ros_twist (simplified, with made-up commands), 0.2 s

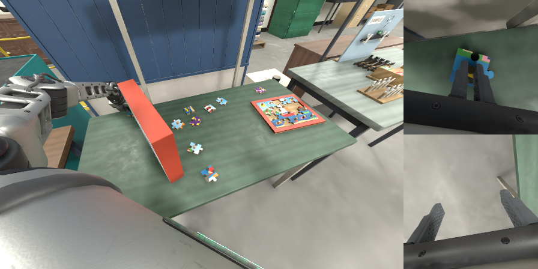R 373 -358 320, 0 0 -100, 77 64 0, 88. L 490 639 32, 37 16 -91, 40 -92 0, 10. Base. Head 24 51. Camera 110 31 545, 57 26 -78, 41 -91 0

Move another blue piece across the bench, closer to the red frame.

right_twist: {linear: {x: 0.000, y: 0.000, z: 0.000}, angular: {x: 0.00, y: 0.00, z: 0.00}}
right_gripper: {position: 0.088}
left_twist: {linear: {x: 0.000, y: 0.000, z: 0.156}, angular: {x: 0.00, y: 0.00, z: 0.00}}
left_gripper: {position: 0.000}
cmd_vel: {linear: {x: 0.000, y: 0.000}, angular: {z: 0.00}}
head: {pan: 0.00, tilt: 0.00}
